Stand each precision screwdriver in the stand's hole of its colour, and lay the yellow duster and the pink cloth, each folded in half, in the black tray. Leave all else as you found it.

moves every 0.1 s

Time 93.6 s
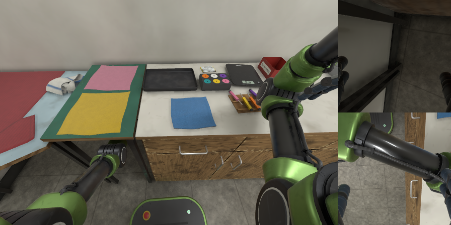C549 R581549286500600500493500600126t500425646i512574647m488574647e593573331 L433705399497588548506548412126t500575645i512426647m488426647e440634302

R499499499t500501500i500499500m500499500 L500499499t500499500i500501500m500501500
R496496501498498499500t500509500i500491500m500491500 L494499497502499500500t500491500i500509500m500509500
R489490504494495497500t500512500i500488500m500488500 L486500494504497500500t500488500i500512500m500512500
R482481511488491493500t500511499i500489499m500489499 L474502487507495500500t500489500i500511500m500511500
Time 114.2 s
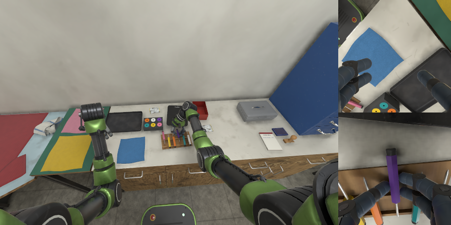C549 R517705373503598478599500514012t500485646i512514646m488514647e546640302 L409656347500600499429500570066t500542645i512459646m488459646e437654269

Rt500508497
Rt500508497i500493497m500493497
hold
Rm500493498
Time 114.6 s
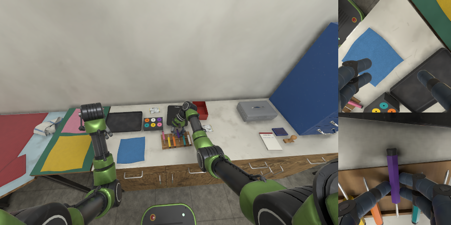C549 R517705372503598478599500514010t500487645i512514646m488513646e546640302 L409656347500600499429500570066t500542645i512459646m488459646e437654269

Ri500494498
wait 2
R500491499502499501500
R500483499505499501500
R500475499511499502500
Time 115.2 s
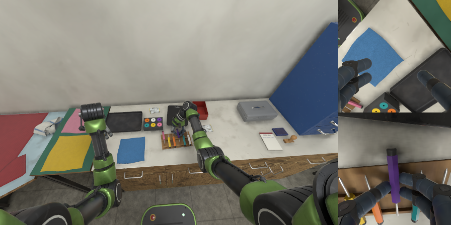C549 R517703372503598480599500514010t500487645i512514646m488513647e546641300 L409656347500600499429500570066t500542645i512459646m488459646e437654269

R499471498517499504500
R498467497522498505500
R496464498525497506500
R492460499529497507500
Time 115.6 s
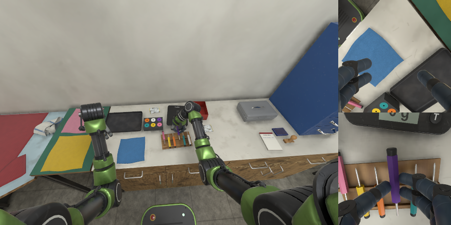C549 R516694373499600499599501516010t500487645i512514646m488513647e548648289 L409656347500600499429500570066t500542645i512459646m488459646e437654269

R488458501533497508500
R481460504535497508500
R474464507536496508500
R467474511536496509500
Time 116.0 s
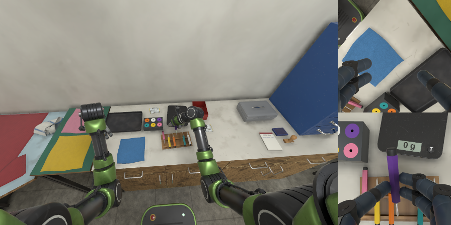C549 R510679375488591541598503521010t500487645i512514646m488513647e549655275 L409656347500600499429500570066t500542645i512459646m488459646e437654269

R462484515536496509500
R460494518536496509500
R459500521537496509500
R462504523536497509500
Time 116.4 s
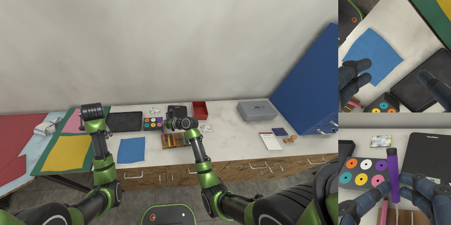C549 R496674382477564573596503528010t500487645i512514646m488513647e549657265 L409656347500600499429500570066t500542645i512459646m488459646e437654269

R467505525534497508500
R473506526531498508500
R478507526528498507500
R483507526525498506500
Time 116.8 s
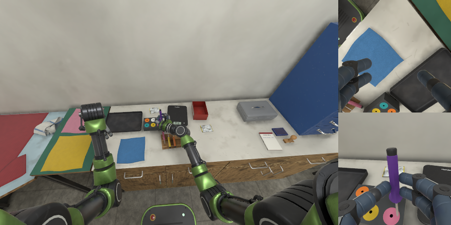C549 R486675390470535589595501531010t500487645i512514646m488513647e548657265 L409656347500600499429500570066t500542645i512459646m488459646e437654269

R487507524522498505500
R491505520517499504500
R494503515511499502500
R497501509506500501500
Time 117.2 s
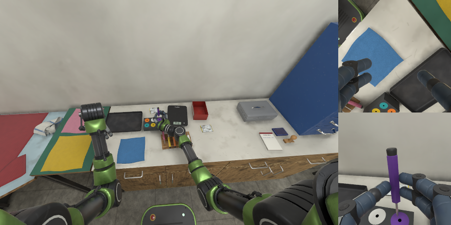C549 R481677399467510594594499533010t500487645i512514646m488513647e545655272 L409656347500600499429500570066t500542645i512459646m488459646e437654269

hold
hold
hold
hold
R502502498
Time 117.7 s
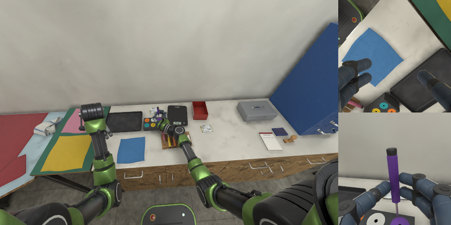C549 R481677400467508594594498533010t500487645i512514646m488513647e545655274 L409656347500600499429500570066t500542645i512459646m488459646e437654269

R503506497499500500500
R504509497
R503511498499500500500
R502511499
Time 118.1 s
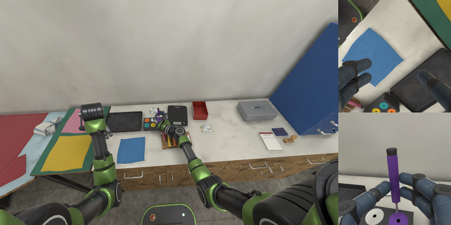C549 R481680400467509594594499533010t500487645i512514646m488513647e545655274 L409656347500600499429500570066t500542645i512459646m488459646e437654269

R501510500
R500512499
R500514499
R500517499
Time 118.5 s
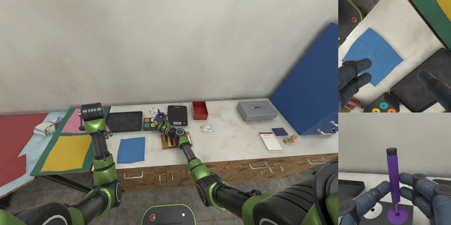C549 R482684400467509594594499533010t500487645i512514646m488513647e544654275 L409656347500600499429500570066t500542645i512459646m488459646e437654269

R501519499
R501518499
R501515499
hold
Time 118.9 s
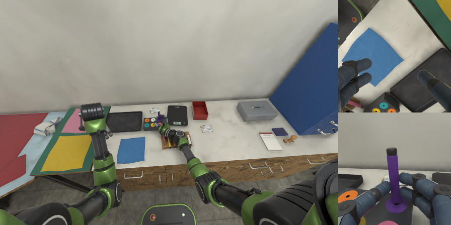C549 R482690400467509594594499533010t500487645i512514646m488513647e544653277 L409656347500600499429500570066t500542645i512459646m488459646e437654269

R501504499
hold
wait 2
R500499499t500503499i500497499m500496499
Rt500501500i500499500m500500501
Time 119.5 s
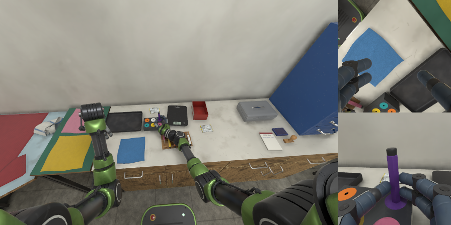C549 R482692400467509594594499533010t500487645i512514646m488513647e543653278 L409656347500600499429500570066t500542645i512459646m488459646e437654269

Rt500499500i500502500m500502500
Rt500497500i500503500m500503500
hold
hold
